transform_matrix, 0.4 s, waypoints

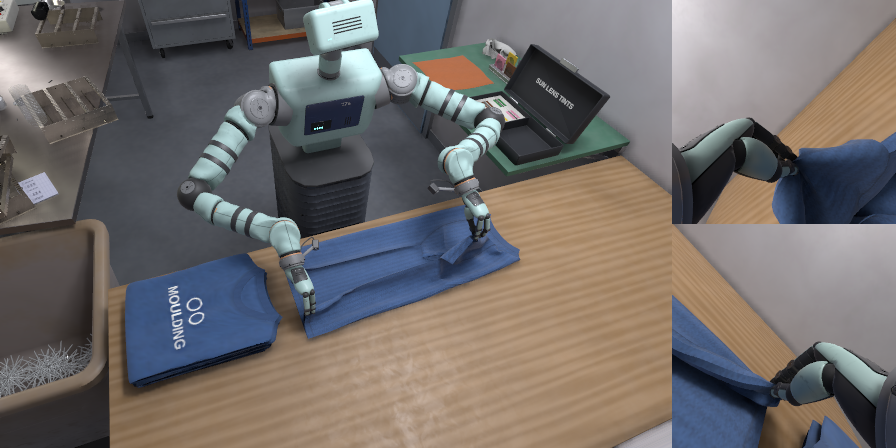R 649 -247 55, 43 1 -90, 90 0 43, 0, tips 13 34 105, 19 43 106, 3 41 105. L 628 227 145, 36 5 -93, -92 -13 -36, 0, tips 12 -33 105, 18 -44 106, 3 -41 106. Base. Camera 1154 -393 985, -61 25 -75, 34 94 3
right matrix: -0.007 0.902 0.431 0.649 1.000 0.003 0.010 -0.247 0.007 0.431 -0.902 0.055; gripper: 0.000; thumb: 0.013 0.034 0.105; index: 0.019 0.043 0.106; middle: 0.003 0.041 0.105
left matrix: 0.138 -0.923 0.358 0.628 -0.990 -0.127 0.054 0.227 -0.004 -0.362 -0.932 0.145; gripper: 0.000; thumb: 0.012 -0.033 0.105; index: 0.018 -0.044 0.106; middle: 0.003 -0.041 0.106
base: 0.000 0.000 0.000

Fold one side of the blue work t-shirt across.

right matrix: -0.007 0.921 0.391 0.666 1.000 0.005 0.005 -0.248 0.002 0.391 -0.921 0.063; thumb: 0.019 0.072 0.080; index: 0.014 0.016 0.090; middle: 0.004 0.030 0.098
left matrix: 0.032 -0.960 0.279 0.698 -0.999 -0.030 0.013 0.226 -0.004 -0.279 -0.960 0.154; thumb: 0.019 -0.072 0.081; index: 0.015 -0.018 0.090; middle: 0.005 -0.026 0.096
